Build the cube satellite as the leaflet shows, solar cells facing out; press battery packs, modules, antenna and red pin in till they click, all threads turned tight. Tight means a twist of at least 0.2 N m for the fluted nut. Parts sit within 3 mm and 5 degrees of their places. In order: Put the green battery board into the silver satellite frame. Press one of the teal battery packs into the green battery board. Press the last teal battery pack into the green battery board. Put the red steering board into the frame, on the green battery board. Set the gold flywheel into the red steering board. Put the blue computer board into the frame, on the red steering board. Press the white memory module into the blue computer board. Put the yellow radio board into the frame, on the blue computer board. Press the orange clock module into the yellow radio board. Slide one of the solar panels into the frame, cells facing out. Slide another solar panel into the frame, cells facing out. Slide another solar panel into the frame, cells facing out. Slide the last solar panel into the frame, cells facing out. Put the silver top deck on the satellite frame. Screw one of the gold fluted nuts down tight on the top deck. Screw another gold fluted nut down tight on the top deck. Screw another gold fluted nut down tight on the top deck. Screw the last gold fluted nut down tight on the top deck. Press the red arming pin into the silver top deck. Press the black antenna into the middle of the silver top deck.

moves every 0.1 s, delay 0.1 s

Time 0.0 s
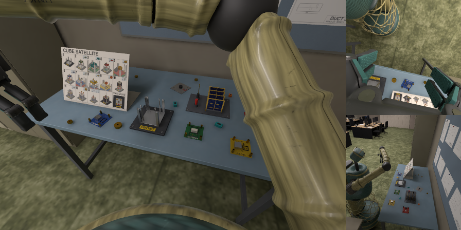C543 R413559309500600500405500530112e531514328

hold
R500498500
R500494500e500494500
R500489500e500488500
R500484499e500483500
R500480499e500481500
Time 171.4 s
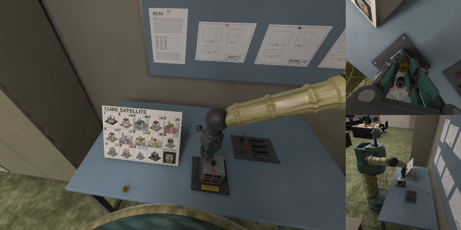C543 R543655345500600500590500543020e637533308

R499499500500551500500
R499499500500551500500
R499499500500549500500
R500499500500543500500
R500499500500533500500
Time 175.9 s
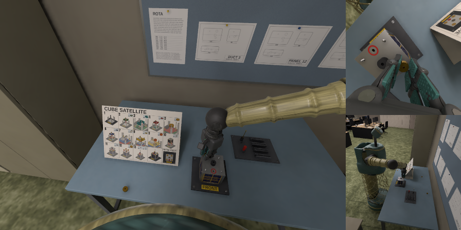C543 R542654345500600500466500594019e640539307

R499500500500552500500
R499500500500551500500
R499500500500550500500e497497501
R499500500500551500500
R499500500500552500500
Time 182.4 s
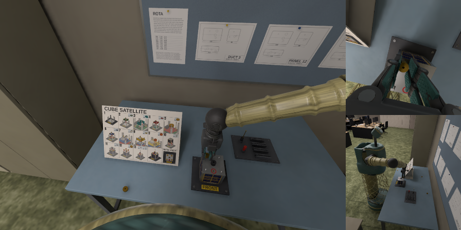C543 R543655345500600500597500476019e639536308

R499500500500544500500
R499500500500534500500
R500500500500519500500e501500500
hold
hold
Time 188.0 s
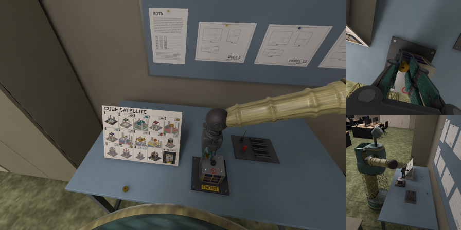C543 R542655345500600500597500478020e640539308

R499499500500544500500
R499499500500535500500e499499500
R499499500500521500500
R499499500500507500500
hold
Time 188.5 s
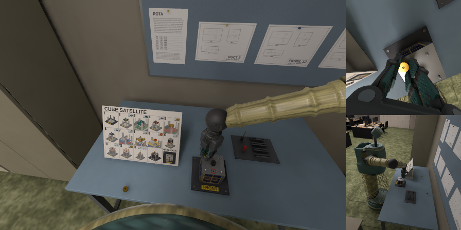C543 R542655345500600500559500419020e639537308

hold
R499497500500486500510
R499494500500471500507
R500493500500460500500
R500496500500454500500e504504498
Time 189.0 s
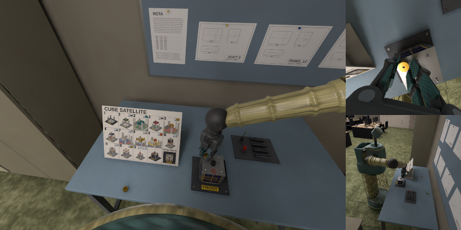C543 R542654345500600500569500428026e639537307

R500499500500451500500e506507498
R500500500500450500500
R500500500500450500500
R499500500500449500500
R499500500500449500500e503506500
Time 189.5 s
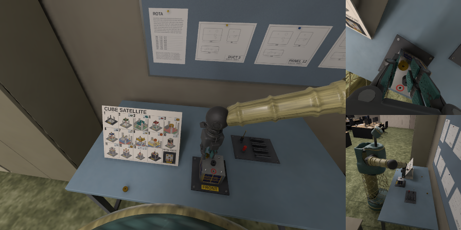C543 R542653345500600501598500519027e641539307

R500500500500449500500
R500500500500450500500
R500500499500450500500e501506500
R500500500500449500500
R500500500500448500500
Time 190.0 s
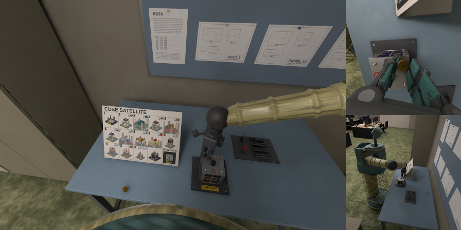C543 R542653345500600500548500588027e642542306

R500500500500448500500
R499500500500449500500e502505500
R499499500500449500500
R500500500500449500500
R500500500500449500500
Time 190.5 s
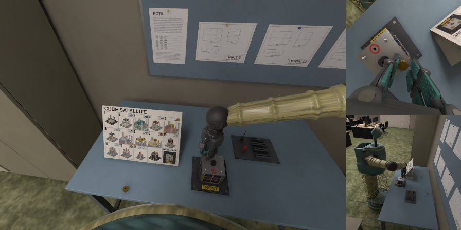C543 R542653345500600500445500583027e643543306

R500500500500449500500e502505500
R500500500500449500500
R500501500500449500500
R499502500501449500500
R499504500501456500500e501506501
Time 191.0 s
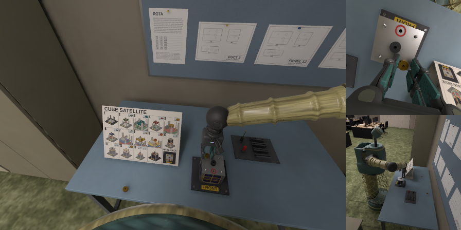C543 R543653345500600499401500511027e644545306

R500505500500466500485e501507501
R500503500500492500500e500504501
R499501500500519500500
R499500500500538500500
R500500500500547500500
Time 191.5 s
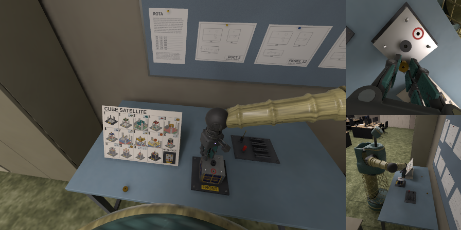C543 R542655345500600500405500468021e644547307

R500500500500551500500e499499500
R499500500500551500500
R499500500500550500500
R499500500500551500500e500500500
R499500500500551500500
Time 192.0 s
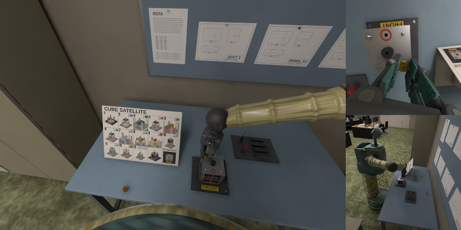C543 R542655345500600500418500558021e643545307

R499500500500551500500
R499500500500551500500
R499500500500551500500e500500500
R499500500500551500500
R499500500500551500500
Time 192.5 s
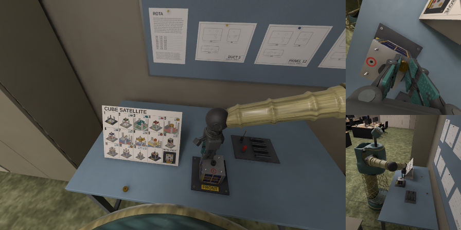C543 R543655345500600500493500600021e643544307

R499500500500552500500
R499500500500551500500e500499500
R499500500500551500500
R499500501500551501500
R499500501500552500500e499499501
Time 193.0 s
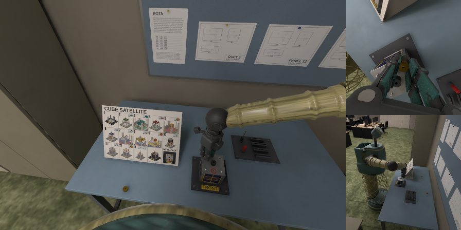C543 R542654345500600500584500554020e642543307

R499500500500551500500
R499500500500552500500
R499500500500551500500
R499500500500551500500e497498501
R499500500500545500500
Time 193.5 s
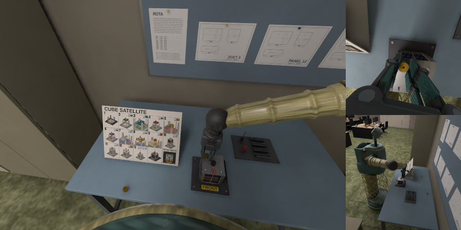C543 R542655345500600500592500460021e641541307

R499500500500537500500
R499500500500522500500
R499500500500508500500
R499500500500502500490
hold
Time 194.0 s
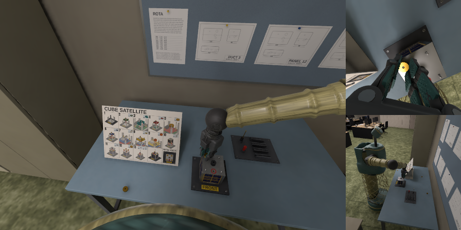C543 R542655345500600500558500418020e641540308

hold
hold
hold
R499500500500509500500e502503500
R499500500500517500500
R499500500500512500500
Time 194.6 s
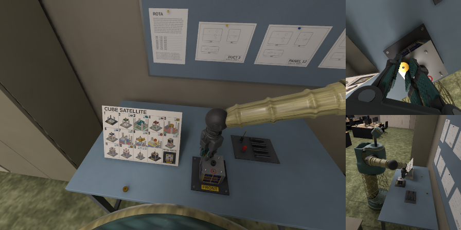C543 R542655345500600500549500413019e641540308

hold
hold
R500500500500501500510
R500500500500501500508
hold
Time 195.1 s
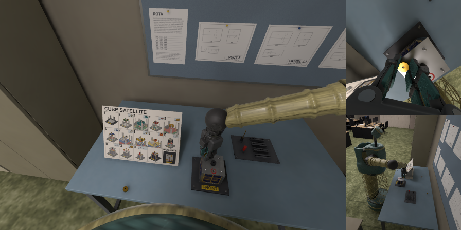C543 R543655345501600500543500410029e641540308

hold
R499498501500499501500
R499491505500497500500
R498485512500493500500
R495491529500484500500
